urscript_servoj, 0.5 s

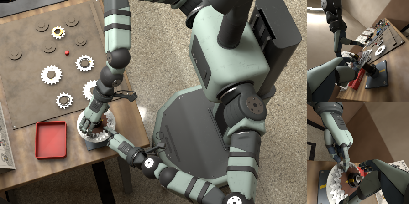R joints 124 11 66 104 49 5 -33, 495 43 980, 5 -7 -100, 80 60 0, 81, tips 13 -16 100, 17 94 102, 3 95 102, -10 95 99. L joints 116 65 43 125 -1 1 -95, 463 118 938, 27 -40 -88, -49 73 -48, 0, tips 27 -65 79, 24 -93 101, 4 -34 54, -8 -32 49. Torso joints 697. Base. Camera 509 588 2453, -13 -35 -93, -95 32 1
servoj([2.1679, 0.1857, 1.1569, 1.8120, 0.8506, 0.0833, -0.5711]) # right
rq_move(0) # right
set_thumb([0.013, -0.016, 0.100]) # right
set_index([0.017, 0.094, 0.102]) # right
set_middle([0.003, 0.095, 0.102]) # right
set_ring([-0.010, 0.095, 0.099]) # right
servoj([2.0178, 1.1375, 0.7571, 2.1903, -0.0131, 0.0136, -1.6536]) # left
rq_move(255) # left
set_thumb([0.027, -0.065, 0.079]) # left
set_index([0.024, -0.093, 0.101]) # left
set_middle([0.004, -0.034, 0.054]) # left
set_ring([-0.008, -0.032, 0.049]) # left
set_torso([0.697])
set_base([0.000, 0.000, 0.0000])

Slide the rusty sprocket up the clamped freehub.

servoj([2.1488, 0.1812, 1.1428, 1.8160, 0.8373, 0.1076, -0.5719]) # right
set_index([0.017, 0.094, 0.101]) # right
set_ring([-0.010, 0.095, 0.100]) # right
servoj([2.0179, 1.1346, 0.7567, 2.1890, -0.0100, 0.0143, -1.6525]) # left
set_thumb([0.028, -0.066, 0.080]) # left
set_index([0.023, -0.088, 0.103]) # left
set_ring([-0.008, -0.032, 0.050]) # left
set_base([0.000, 0.000, 0.0001])
